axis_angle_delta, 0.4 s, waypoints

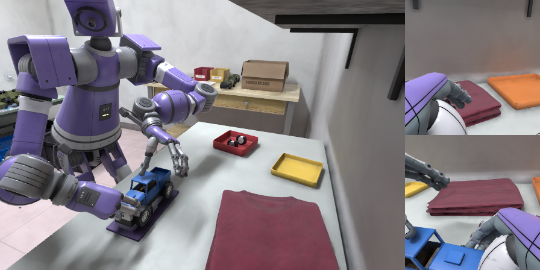R 439 -220 77, -14 61 -78, 97 24 2, 46, tips 19 17 124, 25 77 125, 7 77 125, -10 44 56. L 473 -125 144, 34 -55 -76, -94 -23 -25, 96, tips 16 13 123, 21 -106 124, 4 -106 125, -13 -107 122. Base. Camera 870 -490 475, -54 75 -39, 81 59 2

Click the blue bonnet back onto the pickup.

right position: -0.1 0.2 -1.7; rotation: -0.45 0.85 -0.27 1.0; gripper: 3.1; thumb: 0.1 3.8 -1.2; index: -0.3 -2.0 -0.4; middle: -0.2 -2.0 -0.6; ring: 0.0 0.0 0.0
left position: 0.2 0.0 -1.7; rotation: 0.20 -0.93 -0.32 0.3; thumb: -0.1 -0.1 0.0; index: 0.0 -0.1 0.0; middle: 0.0 0.0 0.0
base: 0.0 0.0 0.0
